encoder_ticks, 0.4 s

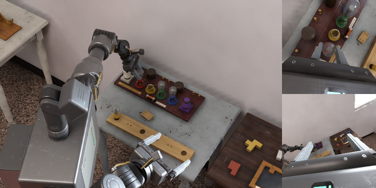R joints 137 45 -83 144 -49 -12 -14, 408 -63 720, 60 73 -32, 74 -66 -12, 110. L joints 23 79 -122 42 46 32 -70, 235 804 109, 48 -10 -87, -21 -98 -1, 40. Torso joints 914. Base. Camera 388 -764 1798, -6 65 -76, 100 8 -1
3611,2559,1108,3682,1494,1910,1884,110,2308,2950,658,2527,2571,2408,1256,40,914,0,0,2048

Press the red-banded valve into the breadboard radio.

3611,2557,1108,3682,1494,1909,1885,110,2268,2933,689,2497,2583,2410,1270,34,914,0,0,2048
